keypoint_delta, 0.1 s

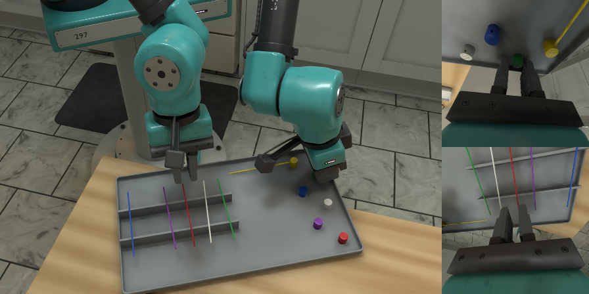R -57 579 443, 6 97 -26, -97 0 -23, 14. L 185 633 489, 26 96 6, -19 -1 98, 22. Camera 659, 0 76 65, 100 0 0

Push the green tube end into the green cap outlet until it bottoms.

R500500500 L500500500504500478496499521
